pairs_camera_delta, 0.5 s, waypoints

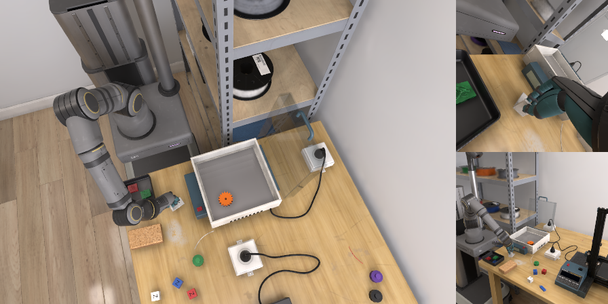R -203 182 1060, 0 40 91, 80 -55 24, 0, tips 13 34 104, 17 47 105, 4 48 105. Camera 1821, -1 -41 -91

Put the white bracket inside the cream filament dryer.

position x=+17 y=-49 z=-88 rotation rx=-0.1 ry=+0.3 rz=+0.8 grip=-1 thumb thumb_x=+1 thumb_y=+13 thumb_z=-5 index index_x=-1 index_y=-8 index_z=-3 middle middle_x=+0 middle_y=-4 middle_z=-2
